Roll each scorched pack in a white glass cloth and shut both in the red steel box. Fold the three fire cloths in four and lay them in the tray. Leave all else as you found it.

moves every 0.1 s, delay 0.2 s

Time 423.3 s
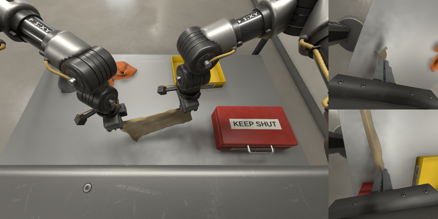C561 R518630322498600508475491596002e573536330 L457630306498600509475491596003e414531328 E500561

hold
hold
hold
R501500500501500500500
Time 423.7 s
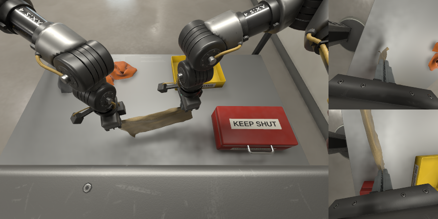C561 R519628321498600508475492596002e573534329 L457628305498600508475491596003e415528327 E500561

hold
hold
hold
hold
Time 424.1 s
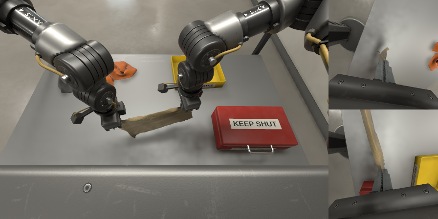C561 R519628321498600509475491596002e573534329 L457628305498600509475491596003e414528327 E500561

hold
hold
R498497505 L498497506501500501500
R494493512501501500500 L495494514502501501500
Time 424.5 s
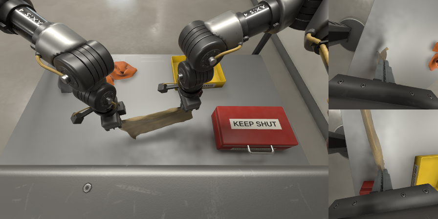C561 R519628321498600509475491596002e573534329 L457628305498600509475491596003e414528327 E500561

R489488524503502501500 L490489527503501501500
R486485534504502501500 L485485538503502501500
R483484541504502501500e490486498 L482483547504502501500
R482485544504503501500e489489499 L481485549505502501500
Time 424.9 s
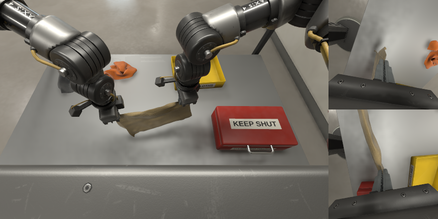C561 R515624329497599512476488596002e572532329 L454624314497599512477488596003e407525324 E500561

R483487546506503501500e486492499 L482487551506502501500
R484490547506502501500 L483490551506502501500
R484493548507502501500 L483492552507502501500e485498492
R484494548508502502500 L483493553507502502500e490498495
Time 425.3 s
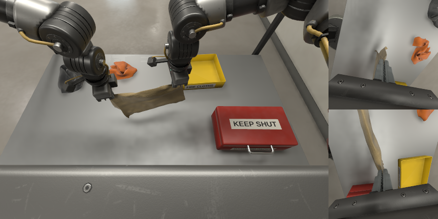C561 R509619347497598518480482596002e566528329 L447619334496598518480482596003e396523320 E500561

R484495548508502502500 L483495552508502502500e493500497
R486496545508502502500 L485496548507502501500
R490497536506501501500 L488497538506501501500
R493499523504501501500 L493498526504501501500
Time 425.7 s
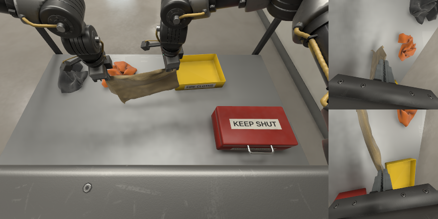C561 R502617366495596527483473595002e559529328 L440618354495596527483473595003e393523318 E500561

R496499511 L497499512
R499500503 L500500503502500500500
R501500500501500500500 L501500499501500500500
hold
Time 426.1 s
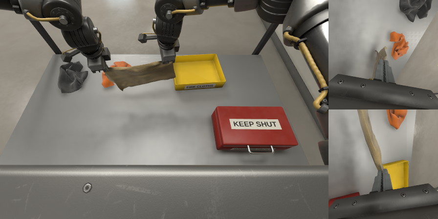C561 R500617372495595530484470594002e557530328 L438617361495595531484469594003e392524318 E500561

L500500500
hold
hold
R500504500e499503499 L500504499e500503500
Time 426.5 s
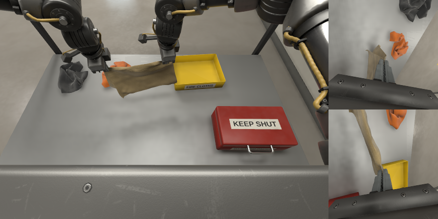C561 R501617372495595531484469594002e557530329 L438617361495595531484469594003e393524318 E500561

R500512500e499511499 L500512499e500511500
R500520500e499520500 L500521500e500520500
R500525500e500524500 L500525501e500524500
R500525500e500524500 L500525501e500524500
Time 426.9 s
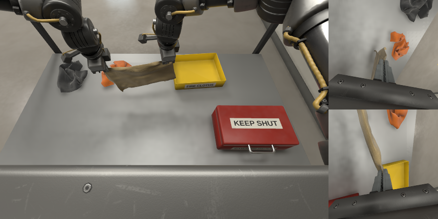C561 R501617372495595531484469594002e556530329 L438618361495595531484469594003e393524318 E500561

R500520500e500521500 L501519500e500521499
R500510500 L501510499
hold
hold
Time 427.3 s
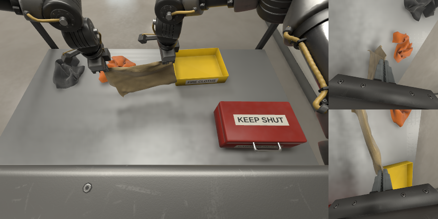C561 R501617372495595530484469594002e556529328 L439617361495595531484469594003e393523318 E500561

R500501499
hold
hold
hold
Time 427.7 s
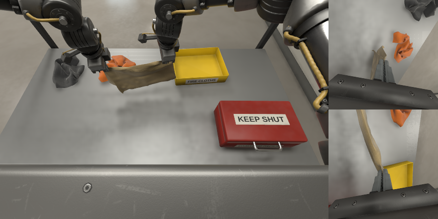C561 R501617372495595531484469594002e556530329 L438617361495595531484469594003e393524318 E500561

hold
R501503499 L500503499
R501507498499500500500 L500508499499500500500
R501514496498500500500 L501514497498500500500
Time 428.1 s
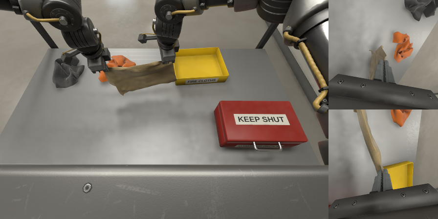C561 R501618372495595531484469594002e556530329 L438617361495595531484469594003e393524318 E500561

R501519494497500499500 L502519494497500499500
R502522489496500499500 L502522489496500499500
R502522484495500499500 L502522484495500499500
R502521478494500499500 L502520478494500499500
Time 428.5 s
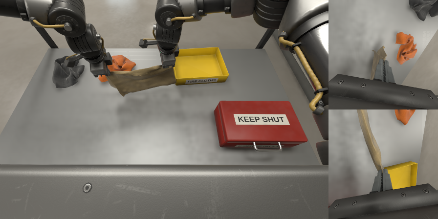C561 R501624369495596527483473595002e556535329 L439624359495596527483473595003e393529319 E500561

R503520474493500499500 L503520474493500499500
R503520473493500499500 L503520473493500499500
R503520474493500499500 L503520473493500499500
R503521475494500499500 L502521475494500499500
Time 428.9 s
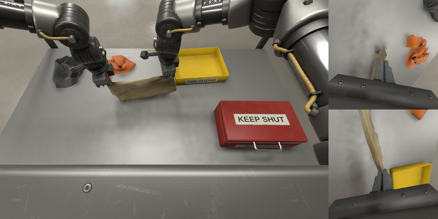C561 R502632360497598518483481597002e557540330 L440633350497598518483481597003e392534320 E500561

R503521476495500499500 L502521476494500499500
R503522476495500499500 L503521477495500499500
R503521477495500499500e499512500 L503521477496500499500e502513502
R502520479 L503521478
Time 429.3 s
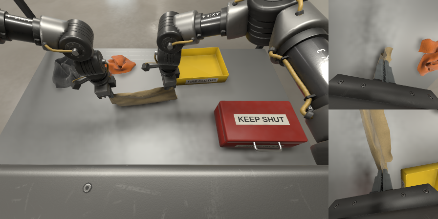C561 R503641351498599511483489598002e558546330 L441641340498599511483489598003e392540321 E500561

R502519480 L502520480
R502520481501500500500 L502519481
R502519482 L502519482
R502519483 L502519483501500500500
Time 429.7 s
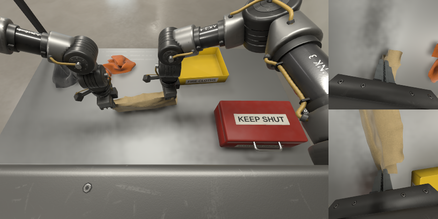C561 R504649343499600509483491598002e558551330 L442649332498600509483491598003e393545322 E500561

R502518484 L502518484
R501517486502500501500 L502517486502500500500
R501516487503500501500 L502516487502500500500
R502515488503500501500 L501515488503500501500
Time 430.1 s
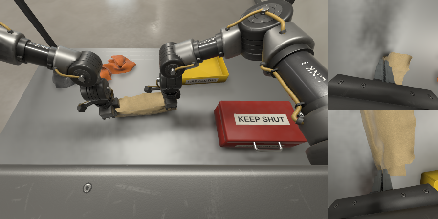C561 R504655337498600510483490598002e558555330 L442655326498599510483490598003e393550322 E500561

R502515489503500500500 L501514489504500501500
R501513490504500500500 L501513490504500501500
R500512491503500501500 L501512491503500500500e501517498
R500510492502500501500 L501510492502500500500e499517497
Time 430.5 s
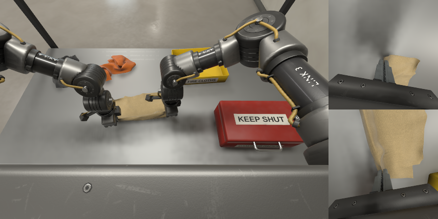C561 R505662332498599515483485597002e558562329 L443662321497599515483484597003e395558322 E500561

R501508494 L500508494e497515496
R501505496 L501505496e499509498
R501503498 L500504497e500505499
Le500503499
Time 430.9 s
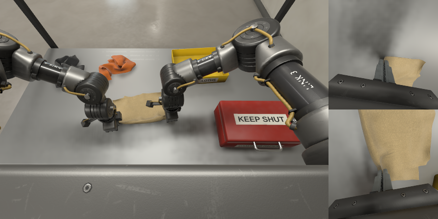C561 R505665330497599517483483597002e558564329 L443665319497598517483483597003e395563321 E500561

R500501499
hold
hold
hold
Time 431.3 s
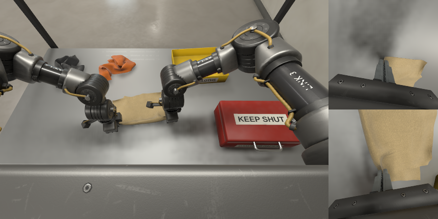C561 R505666329497599517483483597002e558565329 L443665319497598517483483597003e395564321 E500561

R500500500500500500510 L501500500500500500510
R500500500500500500504 L501500500500500500504
R500499500500500500507 L500500500500500500507
L500499500
R501498499500500500507 L500498499500500500516
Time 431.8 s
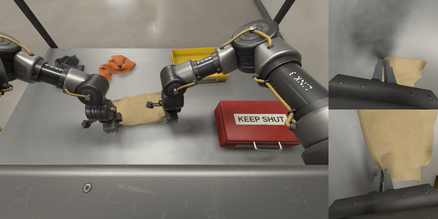C561 R505666329497599517483483597012e558565329 L443665319497598517483483597004e395564321 E500561

R501498498 L500497498
R500497498500500500517 L500497498500500500511
R500496498e498494501 L500496498
R500493497500500500503 L500493498
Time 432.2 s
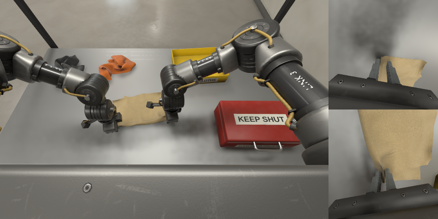C561 R505665329497599517483483597028e558564329 L443665318497599517483483597030e395564321 E500561

R501485498 L500485498499500500500
R501476499498500499500 L500476499498500500500
R501472501497500499500 L500472500497500500500
R501475503496500499500 L499475503497500499500
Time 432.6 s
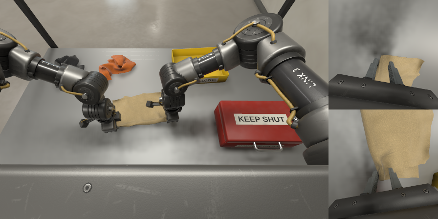C561 R506659328497599516483484597031e558559330 L443659317497599516483484597030e395559322 E500561

R499485512495500499500 L495485510495499499500
R497494522494500499500 L492494520494499499500
R494499534493499499500 L489499531493499499500
R492500543493499499500 L487500540493499499500
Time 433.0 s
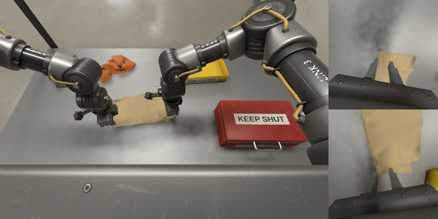C561 R505652333498600510482490598031e559554331 L442652321498599510482490598030e390553321 E500561

R491500547493499499500e477497498 L486500545493499498500e495492499
R492500546494499499500 L486500545493499498500
R493500540495499499500 L489500539494499499500
R495502533496499499500 L492501532496499499500
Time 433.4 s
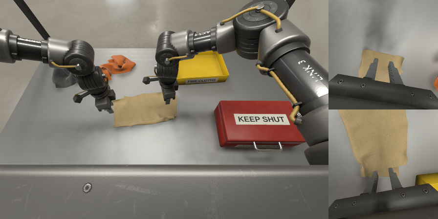C561 R502652347500600501481499598031e554554330 L437652335500600501481499598030e388551319 E500561

R497507525 L495506525
R497512521 L496512521499500500500
R498517517 L497518517
R498519514 L499520515
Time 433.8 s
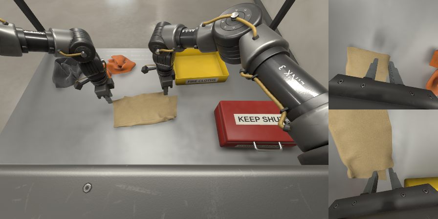C561 R500655361501600496480504598031e541557327 L434655349501600495480505598030e392551321 E500561

R499516509 L499517510
R499511504500500500500 L500511505
R500505502 L500505502
R500502500
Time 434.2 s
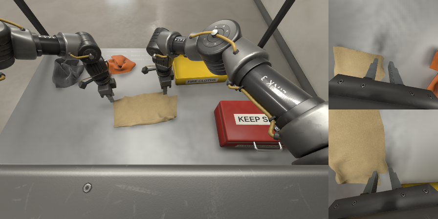C561 R500661365501600496480504598031e534563324 L433661353501600495480505598030e396556322 E500561

hold
hold
R500502500500502500500 L501501499500499500500
R500503500500503500500 L503503497500498500500
R500506500500506500500 L506506495500497500500
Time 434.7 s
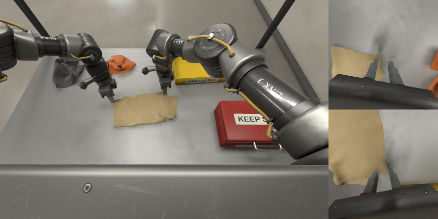C561 R500662365501600496480504598031e533564324 L433662353501600495480505598030e396557323 E500561

R501508500499508500500 L507509494500496500500
R501509499499509500500 L506509495500495500500
R500509499499508500500 L505508497500495500500
R499508500500505500500 L503508498
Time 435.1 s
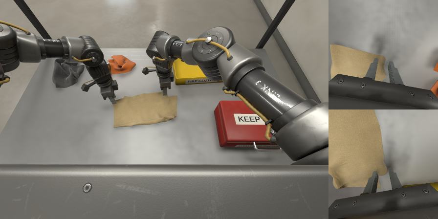C561 R500664365500600495489505599031e532568323 L435664352501600495476505597030e397559323 E500561

R500507500 L501507499
R500505500 L500506500
R500505500 L500504500
L501503500
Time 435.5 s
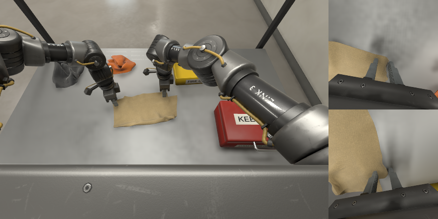C561 R500667365500600494495506600031e530571321 L436667351501600495472505596030e398561323 E500561

R500502500 L500502500
hold
R500502500
hold
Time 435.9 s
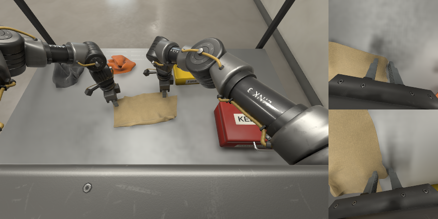C561 R500668365500600495495505600031e529572321 L436668351501600496472505596029e398562323 E500561

hold
R500502499500500500495 L501502499500500500496
R500502498500500500491 L501502498500500500492
R500502497 L501502497
R501502497500500500496 L501501497500500500491
R500502497 L501501497
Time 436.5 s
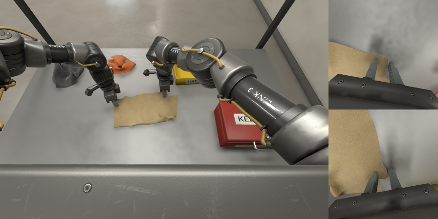C561 R500668365500600495495505600021e530571321 L437668351501600496472504596022e398562323 E500561

R500502498500500500496 L501502498500500500496
R500502498 L501501497
R501502497500500500493 L501501497499500500493
R501502495500500500493 L501501496500500500493
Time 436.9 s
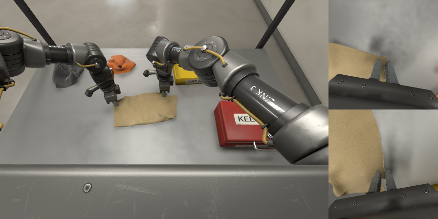C561 R500668364500600495495505600014e531570322 L437668350501600496472504596014e397562323 E500561

R501502495 L501503495
hold
hold
hold
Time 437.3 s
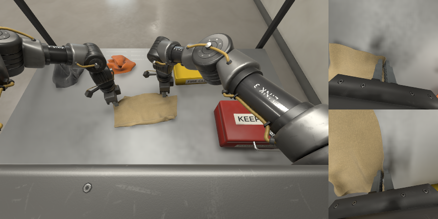C561 R500668362500600495495505600007e534570323 L437668349501600496472504596007e397562323 E500561

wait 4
R500502500500498500500 L500502498
R500501500500496500500 L500502498499501500500
R500499499501491500500 L500500499500503500500
R500496499501488500500 L500497499500505500500
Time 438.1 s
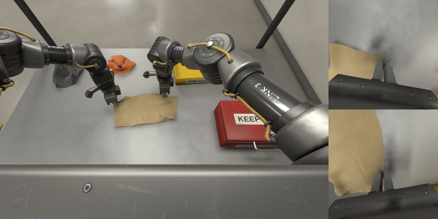C561 R500668362500600495493505600006e534569323 L437668348501600496472504596007e397562323 E500561

R501492498501489500500 L500493498500504500500
R500488497501493500495 L500488497500503500500
R501483495 L500483495501501500495
R501480493 L501479492
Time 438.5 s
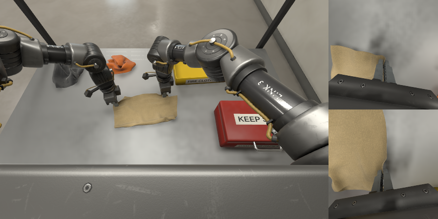C561 R500666361501600496480504598004e537566325 L437666347501600496477504597004e396560322 E500561

R502477491 L502477491500501500500
R503475488500501501500e519477509 L503475490500502500500
R504472485501502501500 L503473488500502501500
R506470482501503500500 L504470487501503501500
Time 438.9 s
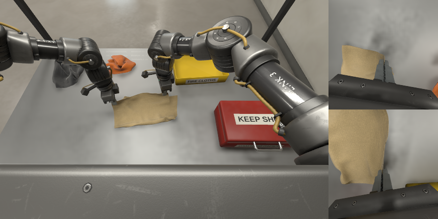C561 R500659359501600497479503598002e541561327 L438659345501600497478503598002e394555322 E500561

R507469478501503500500 L505468485501503500500
R507469476501503500500 L505469483501503500500e494475497
R507471474501503500500 L506472481501503500500
R508475473500503500500 L506476481501503501500
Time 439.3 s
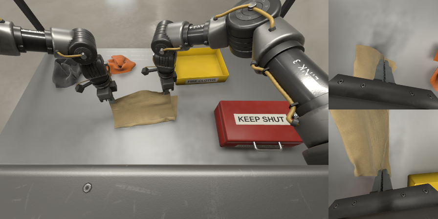C561 R503646351500600499482501598002e553549330 L439646339501600499482502598002e390545320 E500561

R508481471499503500500e517486501 L507481480500503500500
R508485470499503500500e513481500 L507485479499504500500
R508489467498504500500e509481499 L507488476498504500500
R509490465497504500500e509487499 L508489474497504500500
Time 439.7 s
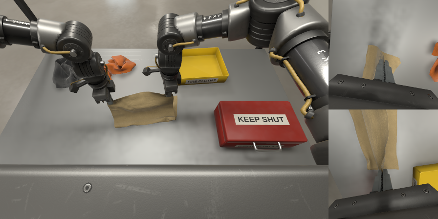C561 R505637340500600500486500599002e560542330 L442637332500600500486500599002e389540320 E500561

R509492463497504500500e511496500 L508492472497504500500
R509493464497504500500e510499500 L508493472497504500500
R508497464497504500500 L507496472497503500500
R506500466497503499500 L506499473497503499500
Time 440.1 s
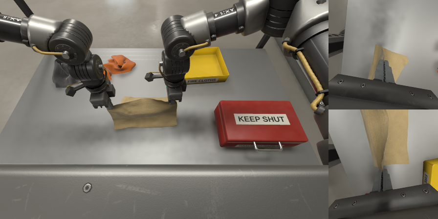C561 R508633328500600497491503600002e563539330 L445633323500600497491503600002e391537320 E500561

R505504466496503499500 L505505473497503499500
R505509466496502500500 L505510473496503500500
R505514468496502500500 L505514474496503500500
R505517469496502500500 L505517474496503500500
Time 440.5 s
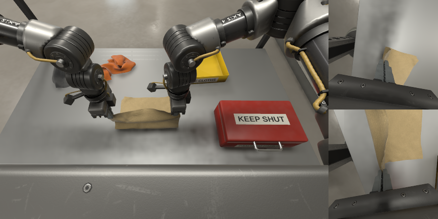C561 R511633313500600493496507600002e565541330 L447633311501600493496507600002e393539321 E500561

R504519471495503500500 L504519475496502500500
R502520472496502500500 L502520475496502500500e508519505
R501520474497501500500 L502520477497501500500
R501521477498500500500 L502521478498501499500
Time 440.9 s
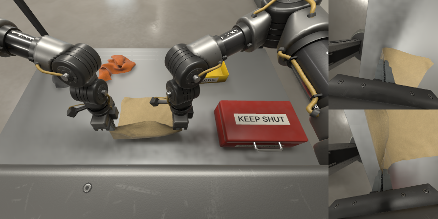C561 R513640301500599487499513599002e564550331 L449640301500599487499513599002e396547323 E500561

R502522479498500500500 L501522479498500500500
R501523480498500500500e493521498 L501523480498500500500
R501523482498500500500 L501523482
R500522485 L500522484499500500500
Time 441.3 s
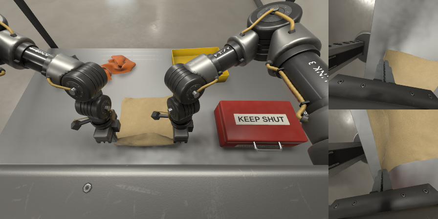C561 R513649292500599484500516599002e562559330 L449649292500599484500516599002e399556324 E500561

R500519488499500500500 L500519488499500500500
R500517490 L500517490
R501516491 L501516491
R501515492 L501515492
